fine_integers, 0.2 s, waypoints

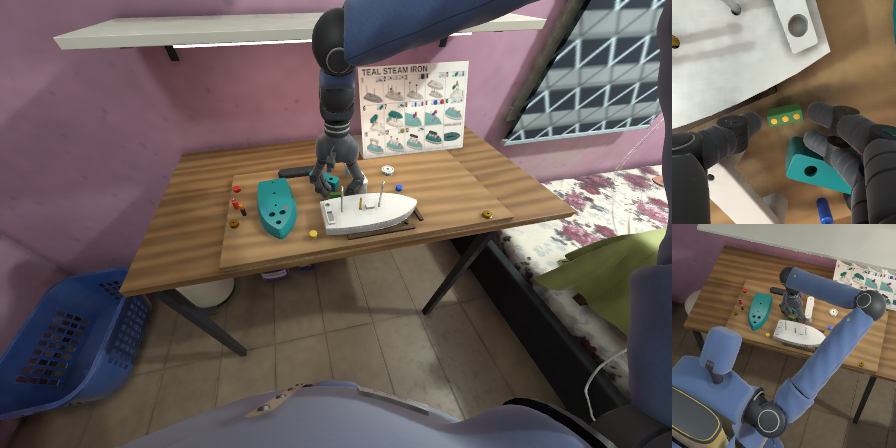R 655 23 49, 0 0 -100, 21 98 0, 43, tips 0 -33 177, 15 32 178, -15 32 178. Base. Head 3 48. Camera 135 1 479, 67 3 -75, 5 -100 0
65467,2306,4852,-3370,-31211,-32,4253,0,-3332,17680,1517,3166,17803,-1517,3175,17803,0,0,0,455,8366

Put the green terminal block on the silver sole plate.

65447,2316,4894,-3365,-31212,-55,3676,0,-2832,17680,1517,2766,17803,-1517,2775,17803,0,-12,0,455,8356
